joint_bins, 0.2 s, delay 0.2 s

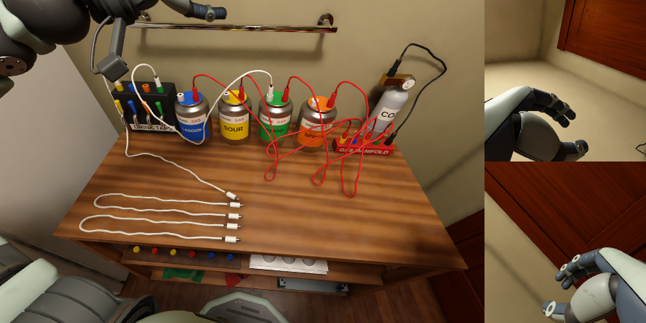R joints 144 21 -23 116 50 72 135, 496 -557 300, 98 -14 15, -16 -98 9, 26, tips 12 20 104, 20 59 105, 5 58 105, -8 34 55. L joints 155 66 61 114 2 -15 -66, 446 113 521, 58 -68 -45, -8 51 -86, 27, tips 12 -20 104, 20 -59 105, 6 -59 105, -8 -34 55. Torso joints 593. Base. Head 13 50. Camera 128 18 582, 62 15 -77, 23 -97 0

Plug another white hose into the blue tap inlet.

128 128 128 128 128 128 128 81 128 128 128 128 128 128 128 128 128 128 128 128 125 124 120 125 129 106 105 84 128 128 128 128 128 128 128 128 128 128 128 128 128 128 128 128 128 128
